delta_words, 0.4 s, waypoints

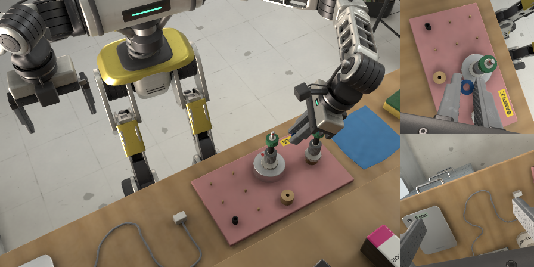R -306 632 552, 0 100 0, 94 0 35, 110. L 163 766 590, -48 87 2, 4 0 100, 16. Base. Camera 970, -5 79 62, 100 6 0

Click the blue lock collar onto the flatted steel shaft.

R right 0 L left 17 down 1 away 14 tipaway 0 close 16 B500500500
